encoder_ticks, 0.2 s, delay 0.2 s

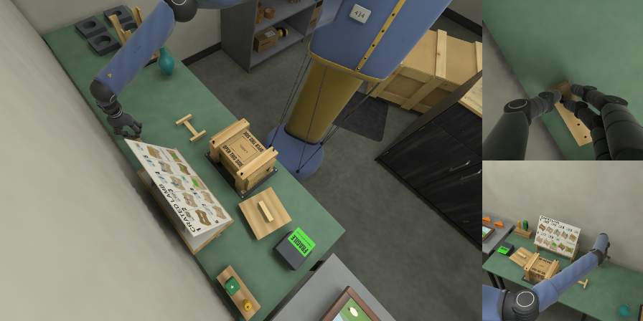R joints 82 48 -124 38 -58 26 -41, 822 -821 56, -1 -1 -100, -64 77 0, 9, tips 0 -14 177, 15 22 178, -15 12 178. Torso joints 867. Base. Camera 1121 -84 1059, -40 -15 -90, -47 88 6
2982,2598,633,2483,1385,2343,1586,9,0,-14,177,15,22,178,-15,12,178,867,0,0,2048

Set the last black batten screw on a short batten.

3016,2616,633,2516,1360,2327,1583,6,0,-13,176,15,23,178,-15,10,177,867,0,0,2048
